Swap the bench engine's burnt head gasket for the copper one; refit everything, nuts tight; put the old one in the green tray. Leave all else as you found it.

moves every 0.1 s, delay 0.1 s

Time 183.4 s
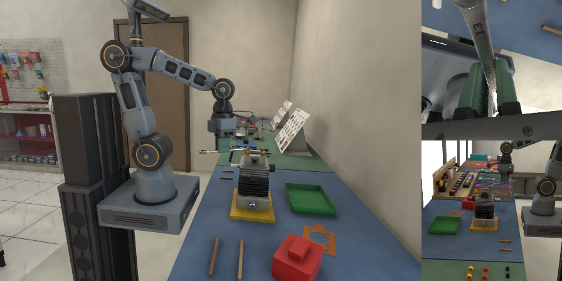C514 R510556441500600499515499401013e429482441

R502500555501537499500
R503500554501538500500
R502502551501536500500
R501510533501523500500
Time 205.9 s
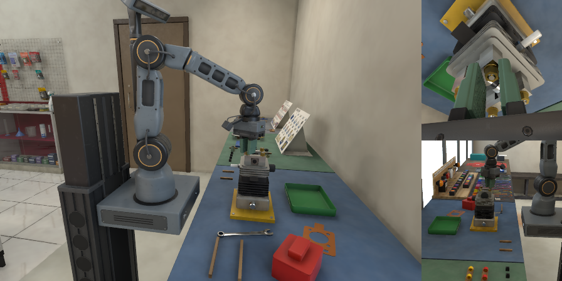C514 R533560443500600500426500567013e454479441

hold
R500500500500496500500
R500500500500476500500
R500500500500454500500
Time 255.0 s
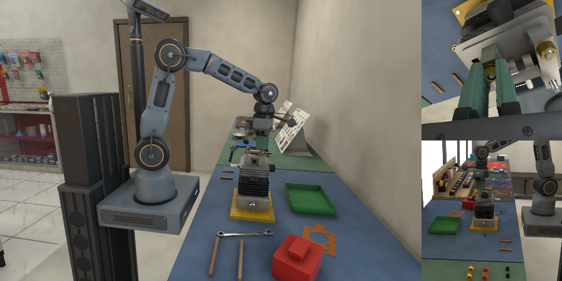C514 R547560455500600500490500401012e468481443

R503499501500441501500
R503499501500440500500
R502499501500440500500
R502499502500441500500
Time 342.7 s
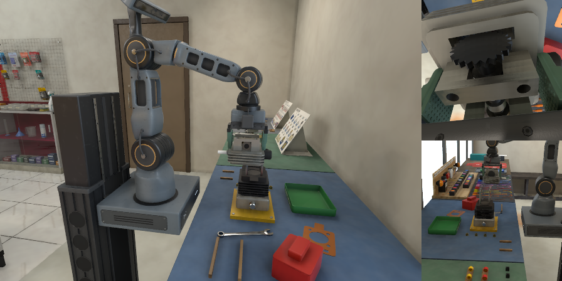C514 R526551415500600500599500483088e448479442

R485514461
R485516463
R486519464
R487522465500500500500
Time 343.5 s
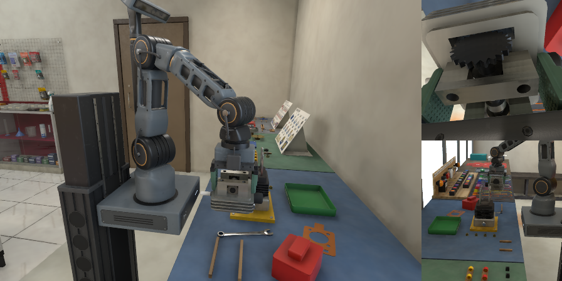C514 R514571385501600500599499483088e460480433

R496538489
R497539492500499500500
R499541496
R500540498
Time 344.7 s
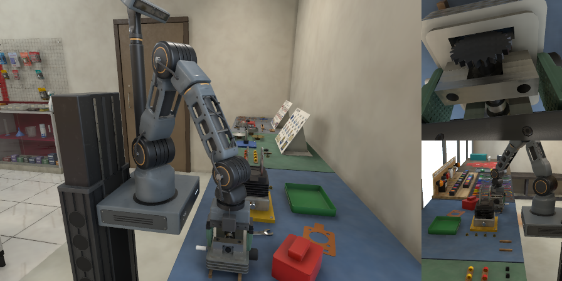C514 R513603380500600500599500484092e475486417

hold
hold
hold
R499490500
R499477500
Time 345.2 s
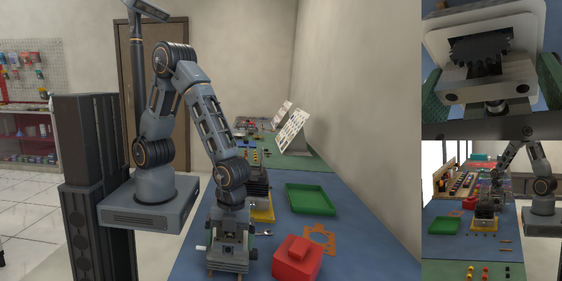C514 R513603380500600500599500484094e474486418

R499470501
R501471504500500500491
R509476519
R518479536500500500482
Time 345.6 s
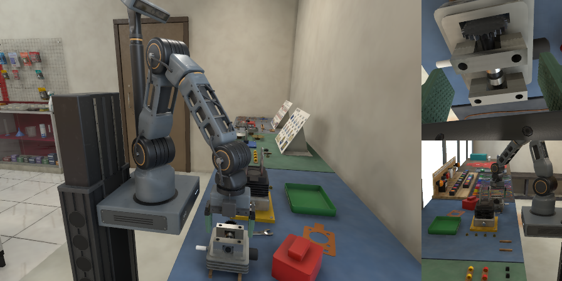C514 R514590383501600500599499484094e468482426

R522481545
R523482545500500500481
R523482545
R523481546501501500491
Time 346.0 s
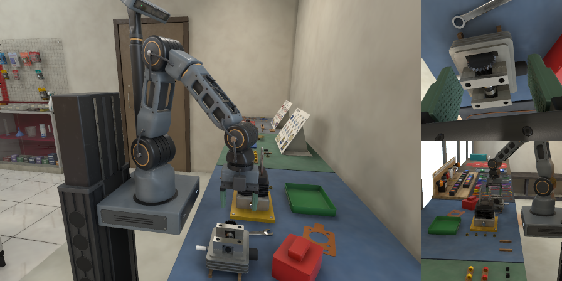C514 R524582402500600499599499484067e464480434

R523481546
R523481545500500500491
R523482545
R522483543
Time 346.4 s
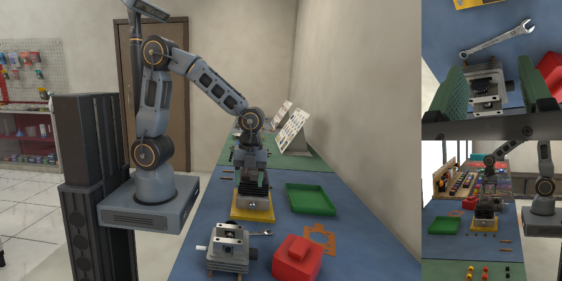C514 R532574419500600499599500483050e462480438

R514489527
R506496510
hold
hold
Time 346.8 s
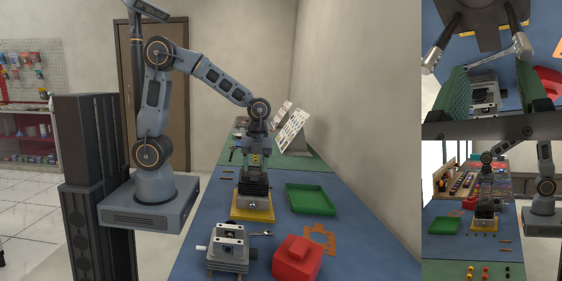C514 R537571429500600499599500483050e463480439

hold
R500510504501500500494
R501518508501500500492
R501520507
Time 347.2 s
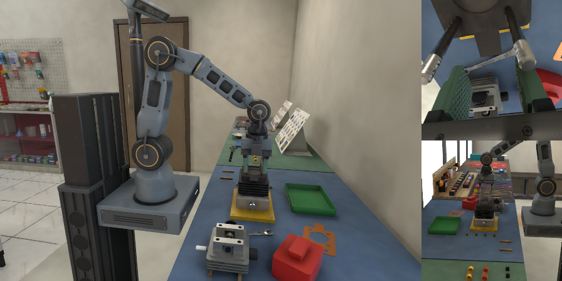C514 R537575430500600500599500483050e465480439

R501517504
R500515502
R500513501
R500508500
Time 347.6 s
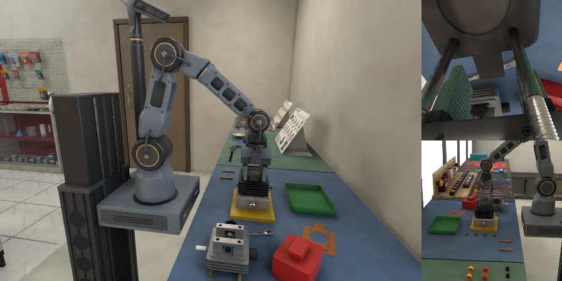C514 R537581431500600500599500483050e469481439

hold
R500500500
R500500500500500500481
hold
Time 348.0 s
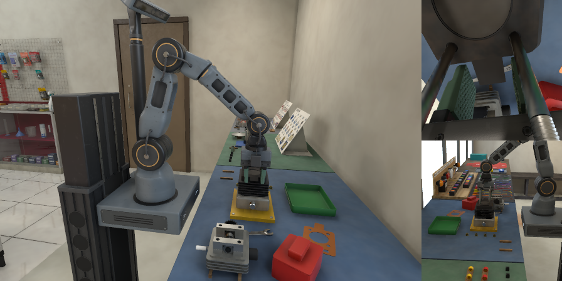C514 R537582431500600500599500483029e469481439

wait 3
R500499500500500500495
hold
hold
R500500500
hold
R500495500
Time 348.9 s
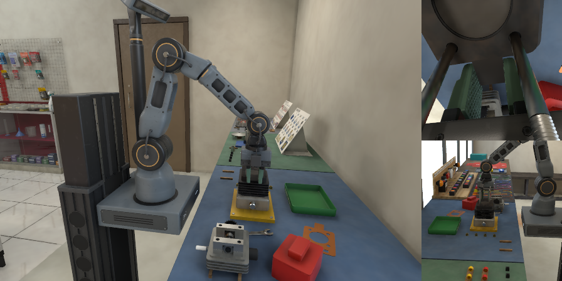C514 R537582431500600500599500483027e469481439

R500489500
R500481500
R499476500
R499473500
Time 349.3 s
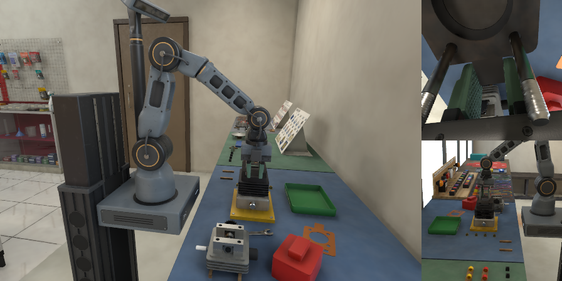C514 R537573431500600500599500483027e465480439

R500472500
R500472500500501500500
R500472500
R499472500
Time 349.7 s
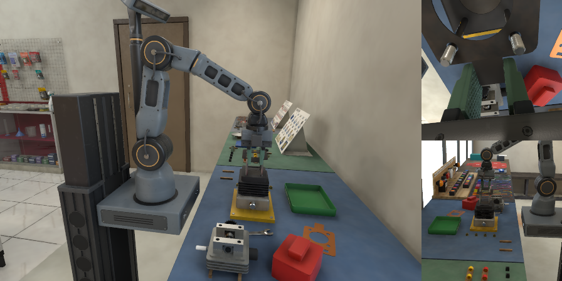C514 R537561431500600500598500483027e459479440

R502473500
R515478501
R531484503
R543491505
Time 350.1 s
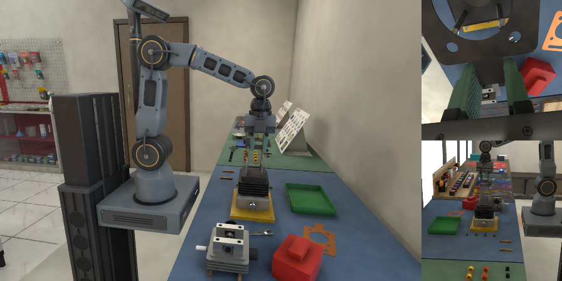C514 R546552432500600500599500483027e462480440

R548497505
R548503505
R547508505
R543514505
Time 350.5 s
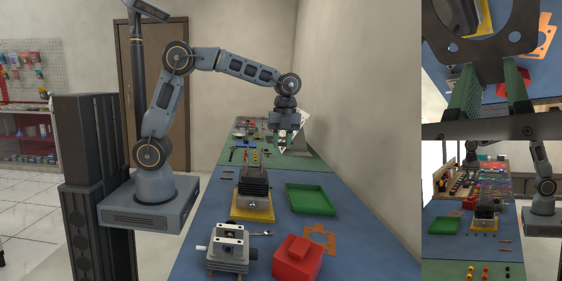C514 R566554434499600500599501483027e481485439

R538521504
R533528503
R528534501
R523540500
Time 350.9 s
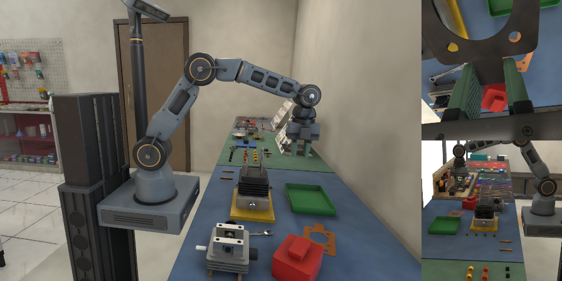C514 R579567435500600500599500483027e496493439

R519545500
R516549500
R515550500500501499500
R514551499
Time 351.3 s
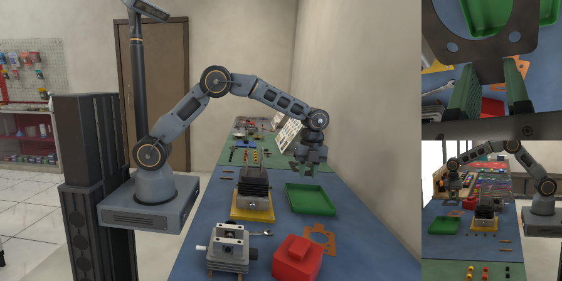C514 R585585435500600500598500482027e507502439

R513547499
R508530499
hold
R500500500
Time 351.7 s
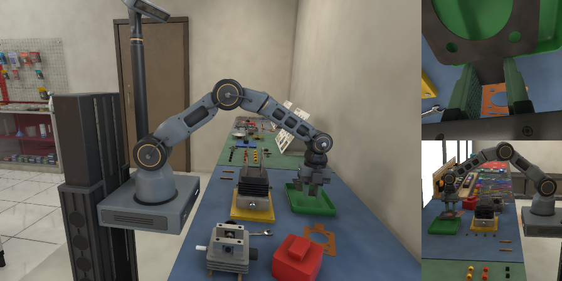C514 R589598435500600500598500482027e513509438

hold
R501502503
R504509514500499500500
R507518524
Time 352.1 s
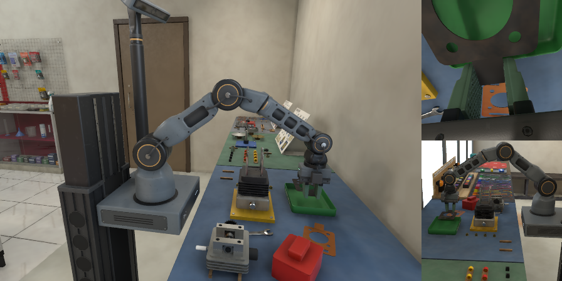C514 R589599437500600500598500482027e514510439

R506528519500499501500
R502531507
R500525501
R500516500500500499510
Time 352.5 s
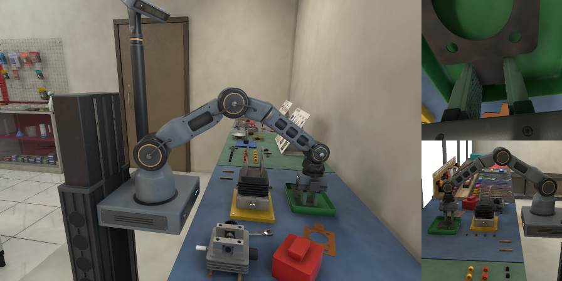C514 R591611442499600500599501483027e519517442

R500507500500500499509
hold
hold
hold
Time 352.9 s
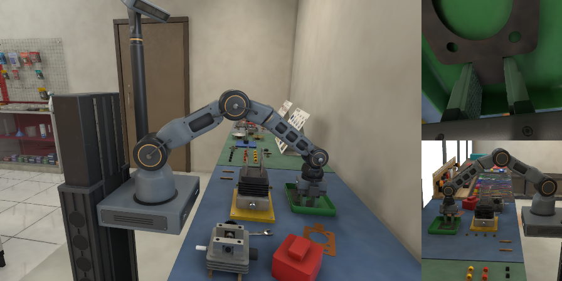C514 R591613442500600500599500483036e519518442

hold
hold
hold
R500483500
R500468499500503500506
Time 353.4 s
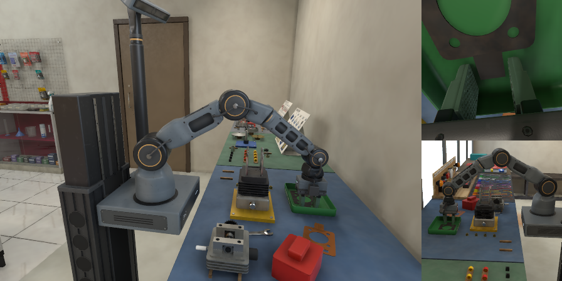C514 R591611442500600500599500483036e518516442

R498470493500519500500
R497484486500537500512
R496494482500547500500
R496498480500550500519
